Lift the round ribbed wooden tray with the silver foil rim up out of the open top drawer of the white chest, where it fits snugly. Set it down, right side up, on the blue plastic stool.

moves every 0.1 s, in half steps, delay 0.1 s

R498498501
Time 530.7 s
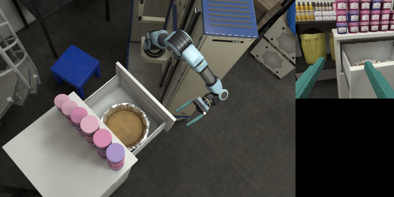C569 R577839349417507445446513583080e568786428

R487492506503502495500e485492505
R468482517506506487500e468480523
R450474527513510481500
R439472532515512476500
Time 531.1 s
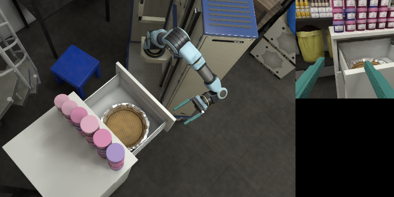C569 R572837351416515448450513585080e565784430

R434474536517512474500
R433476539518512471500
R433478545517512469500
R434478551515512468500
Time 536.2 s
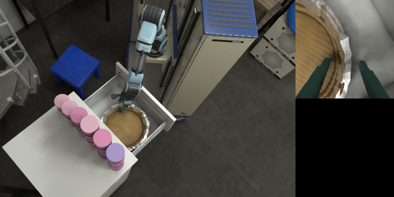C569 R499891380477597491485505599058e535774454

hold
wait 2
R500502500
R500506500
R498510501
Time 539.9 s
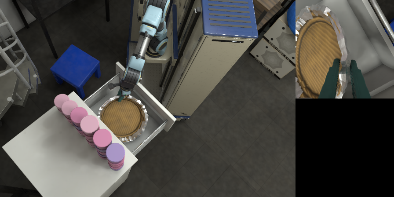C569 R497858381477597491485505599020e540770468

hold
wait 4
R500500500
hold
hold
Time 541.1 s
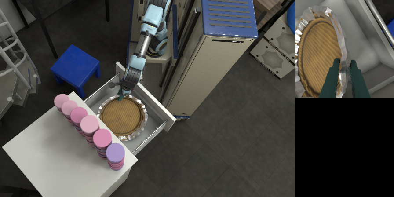C569 R497857382476597492486505599019e541769468

R511446522501514510500
R512442525499514511500
R513444527499514509500
R512450525500514506500
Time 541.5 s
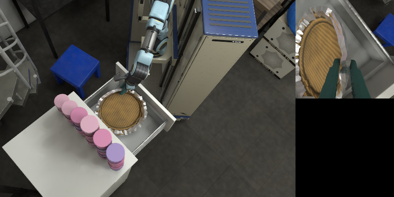C569 R499846387468595497496501600019e547768472

R511456522500512506500
R506474513
R501490504498502501500
hold
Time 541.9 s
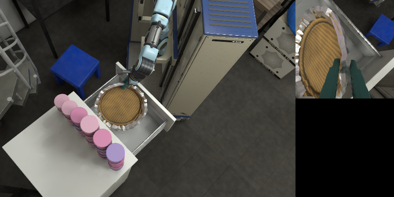C569 R501838391464593501504500600019e550768476

hold
R500484513497506503500
R499472523496512506500
R500460532495516510500
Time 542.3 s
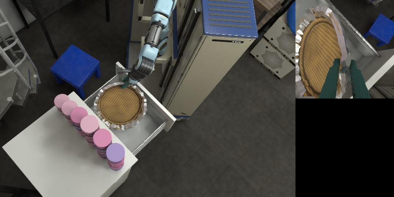C569 R501836393463593502508501600019e551768476

R500454534495520510500
R499448536495522512500
R497448537495522512500
R498448539494522513500
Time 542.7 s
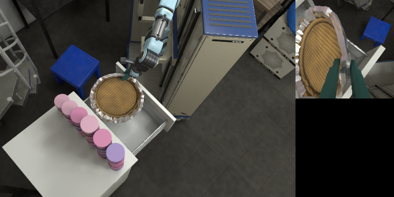C569 R501827400456590506522504597019e556768481

R498450539494522513500
R496450541495524512500
R496452546495528510500
R494454552495530510500
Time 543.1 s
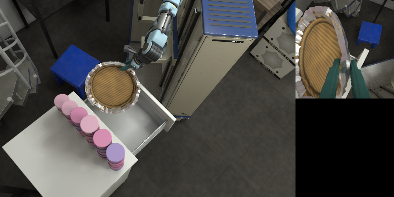C569 R500817409450586513539509591019e561768486

R491458557497532509500
R488466561497534505500
R486474561499536503500
R484484560500534500500
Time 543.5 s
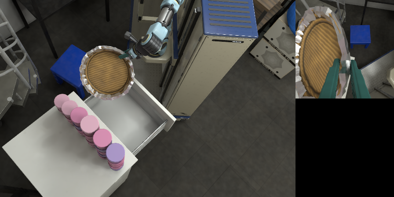C569 R498809422451584524561513579019e564768488

R480494561499534496500
R479504564498534494500
R475512565498534494500
R468522569498534494500
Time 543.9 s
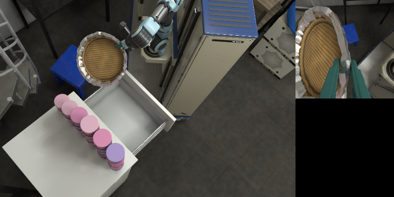C569 R494809435463586535580509560019e565768488

R463532573496534493500
R455544576496528493500
R451552575494522496500
R449556571493518498500
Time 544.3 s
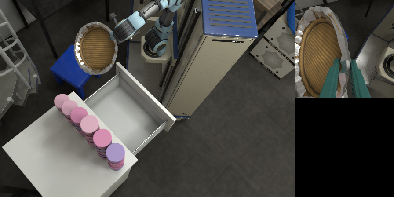C569 R485818451478589540592505540019e564768488

R449558571492514501500
R449560569490508503500
R451562569489506504500
R453564568488504508500e505502496
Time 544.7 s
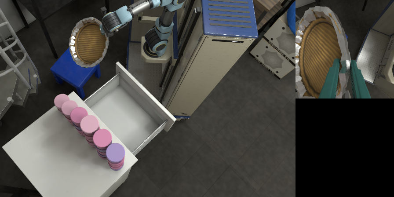C569 R476830465483592536595506531019e564768489

R453564570487504511500
R455564569486502515500
R456566567487502517500
R459570568486502521500
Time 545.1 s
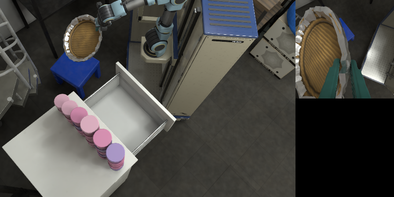C569 R464846482476594526595516527019e564768489

R458572566487504523500
R459572562487504525500
R460576557489504525500
R460580553490504522500
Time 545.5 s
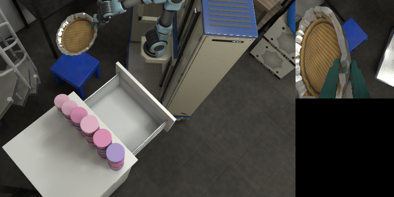C569 R456863497462591518592534521019e563768489

R458584547491506518500
R459586541494506514500
R459590541499506515500
R464592537500504513500
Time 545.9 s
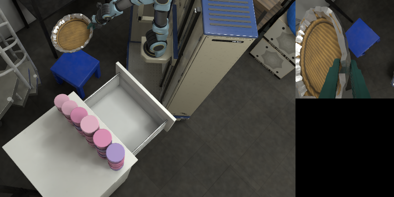C569 R447882507452586515588546515019e547768487

R466594532497502511500e372524482
R467596529499502511500e362538469
R469606523497498511500e342556452
R473604526501498508500e348572459
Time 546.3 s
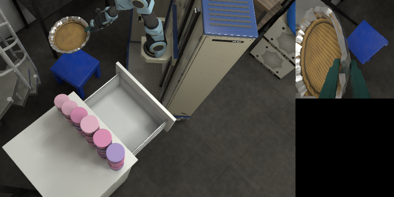C569 R440904515446583516584552512019e520773482

R476598523501498508500e360582476
R478602524499498509500e367592491
R480600523499496509500e377600502
R484602522498496507500e388608511
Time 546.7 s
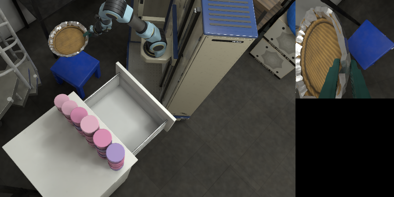C569 R435926520442580515581557514019e489790477

R486602521498496507500e399612520
R488602521496494508500e412616526
R490600520496494508500e426618530
R491602518498496507500e438618535
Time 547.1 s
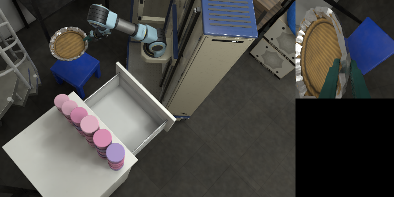C569 R432949525438578511578560516019e467814481

R491600518498496507500e449614531
R491602518497496505500e459616530
R491602518497496505500e468616531
R491600518497496505500e479606545
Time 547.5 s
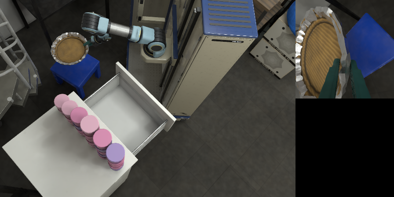C569 R430973529436576508576563517019e455840487

R493600517497496505500e487602550
R493602517499496504500e492602540
R494600513499496504500
R494596513499496504500
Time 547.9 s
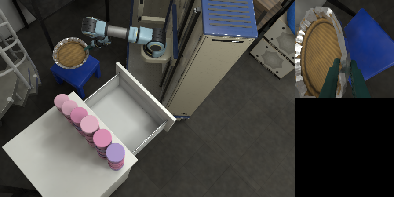C569 R428996533434575506575564519019e452863496

R495586510499496504500
R496574508e510582511
R498564507499498504500e511570509
R497550505
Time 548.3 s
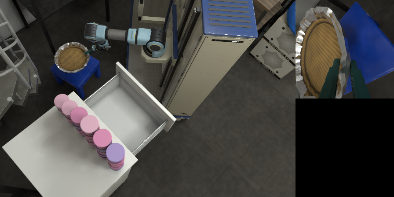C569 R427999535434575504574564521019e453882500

R499538504499498503500
R498518501
R500504500
hold
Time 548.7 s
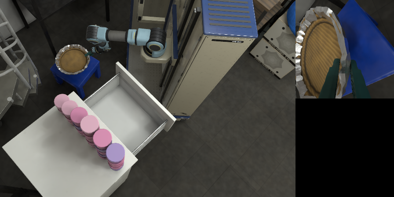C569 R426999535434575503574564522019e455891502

R500496500499500504500
hold
R500496500499500504500
hold
R500500500499500504500
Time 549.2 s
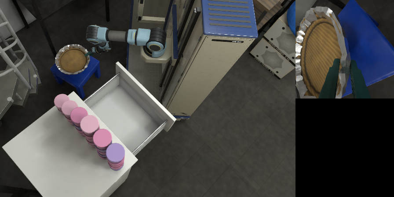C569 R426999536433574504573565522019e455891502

R499516504500500506500
R497532511501500508500
R496544514501500510500
R495550512e522560510
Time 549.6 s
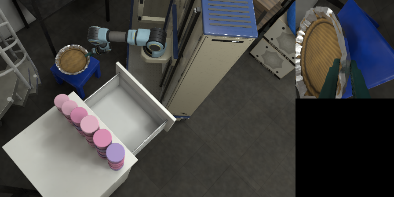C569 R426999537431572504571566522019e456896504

R498554507498500507500e526558515
R499552504e529546539
R503550503499500504500e532540548
R502544499e531534545
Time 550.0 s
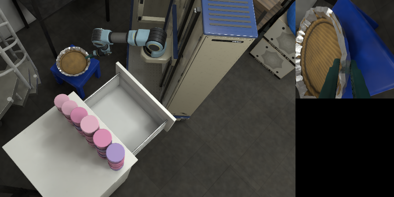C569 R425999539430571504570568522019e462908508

R500534500e528528541
R500524500e524522536
R500512500e516512522
Re508506510
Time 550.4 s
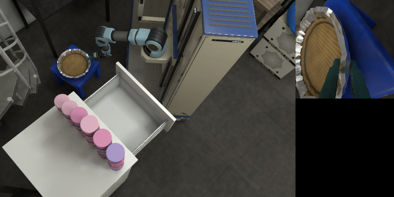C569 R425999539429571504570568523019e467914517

hold
hold
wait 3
R499496498
hold
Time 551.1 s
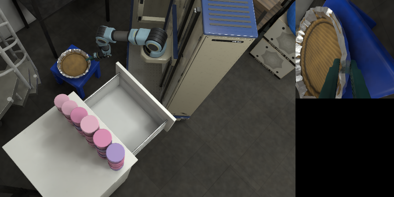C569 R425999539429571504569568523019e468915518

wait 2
R500498500
R500502500
R502504499
R502506499
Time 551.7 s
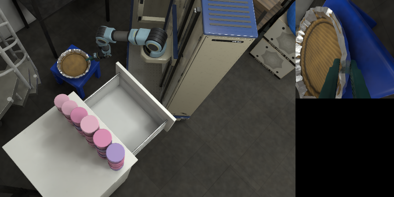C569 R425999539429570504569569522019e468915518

R500508500
R500498500499500503500
R502498499501500502500
hold
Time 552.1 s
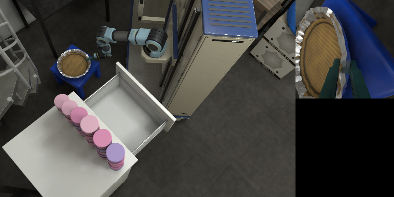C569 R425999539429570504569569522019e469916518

hold
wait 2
R500498500501500502510
R500498500502500499507
hold
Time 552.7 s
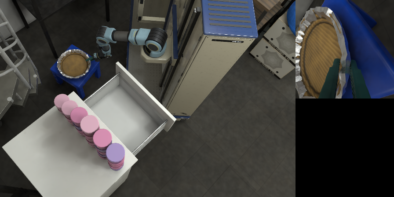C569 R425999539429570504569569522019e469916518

hold
hold
R506492500
R519482500
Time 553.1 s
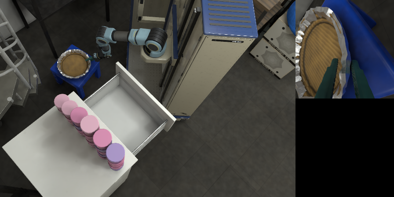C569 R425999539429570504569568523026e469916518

R529468499
R535458499500500500538
R544450498
R549440497e481452506
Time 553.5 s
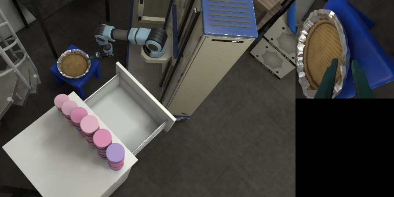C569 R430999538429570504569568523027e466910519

R547434497e480448504
R544434498e483446506
R537436498e488452508
R528444497e492460509
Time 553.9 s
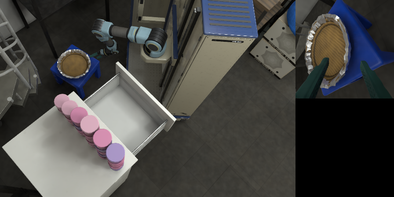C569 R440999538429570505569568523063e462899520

R518464498e495474504
R508484499
hold
hold
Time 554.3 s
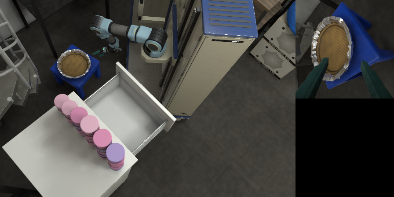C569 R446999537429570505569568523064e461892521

hold
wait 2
R503502501
hold
hold
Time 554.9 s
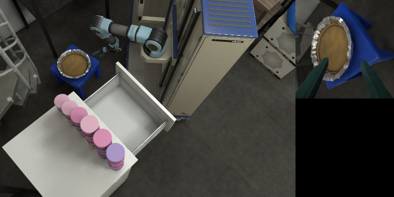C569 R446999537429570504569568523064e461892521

hold
R500498500
hold
hold
